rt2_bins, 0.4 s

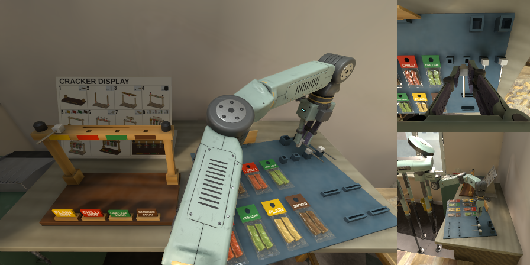R 566 -544 117, 1 0 -100, -14 -99 0, 18. Base. Head -20 36. Camera 238 -30 494, 76 -28 -59, -34 -94 0

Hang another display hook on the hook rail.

0 141 186 165 127 128 123 238 128 128 128 128 128
